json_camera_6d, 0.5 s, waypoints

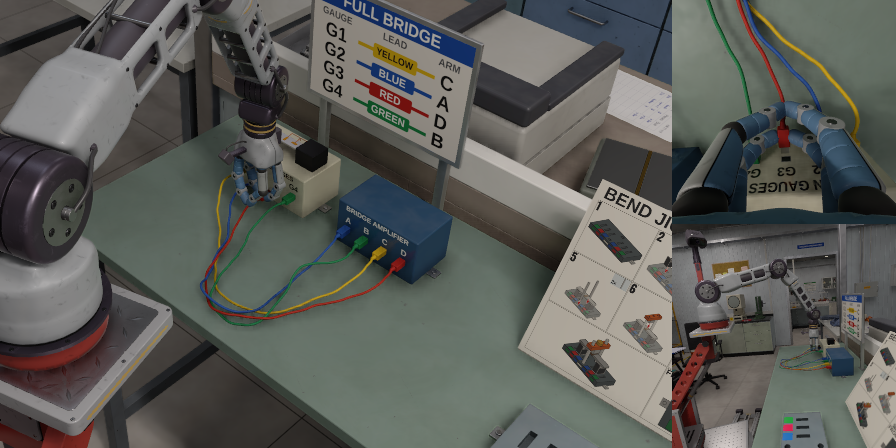R -155 -55 1746, -9 78 62, -72 -48 50, 0, tips 18 -3 146, 18 5 148, -18 11 146, -18 -13 146. Base. Camera 1141, 6 -76 -64
{"arm": {"position": [-0.155, -0.055, 1.746], "rotation": [-0.688, 0.399, -0.606, -0.720, -0.482, 0.500], "gripper": 0.000, "thumb": [0.018, -0.003, 0.146], "index": [0.018, 0.005, 0.148], "middle": [-0.018, 0.011, 0.146], "ring": [-0.018, -0.013, 0.146]}, "base": [0.000, 0.000, 0.000]}

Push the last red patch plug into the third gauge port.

{"arm": {"position": [-0.145, -0.065, 1.754], "rotation": [-0.684, 0.368, -0.630, -0.719, -0.485, 0.497], "gripper": 0.000, "thumb": [0.019, 0.026, 0.126], "index": [0.018, -0.039, 0.113], "middle": [-0.018, -0.030, 0.117], "ring": [-0.018, 0.028, 0.118]}, "base": [0.000, 0.000, -0.001]}
